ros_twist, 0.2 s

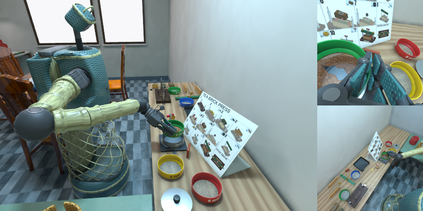R 672 -427 126, 78 -27 -57, -32 -95 0, 5. Camera 633 -1196 689, -4 89 -46, 100 4 -1

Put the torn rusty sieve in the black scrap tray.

twist: {linear: {x: 0.016, y: 0.156, z: 0.086}, angular: {x: 0.00, y: 0.00, z: 0.08}}
gripper: {position: 0.000}
